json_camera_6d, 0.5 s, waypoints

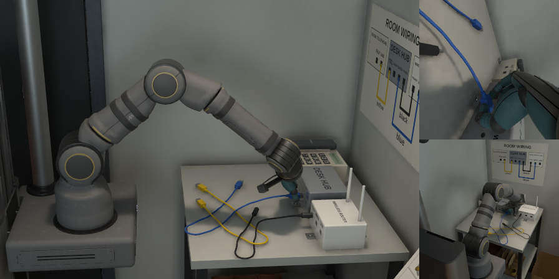R 221 147 1546, 41 80 43, -11 -42 90, 5, tips 17 26 90, 15 49 91, 6 38 53. Base. Camera 767, 2 -92 -39
{"arm": {"position": [0.221, 0.147, 1.546], "rotation": [-0.905, 0.417, 0.087, -0.109, -0.424, 0.899], "gripper": 0.005, "thumb": [0.017, 0.026, 0.090], "index": [0.015, 0.049, 0.091], "middle": [0.006, 0.038, 0.053]}, "base": [0.000, 0.000, 0.000]}

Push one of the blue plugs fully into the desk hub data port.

{"arm": {"position": [0.228, 0.148, 1.546], "rotation": [-0.905, 0.417, 0.089, -0.107, -0.424, 0.899], "gripper": 0.007, "thumb": [0.016, 0.024, 0.090], "index": [0.015, 0.050, 0.091], "middle": [0.006, 0.039, 0.052]}, "base": [0.000, 0.000, 0.001]}
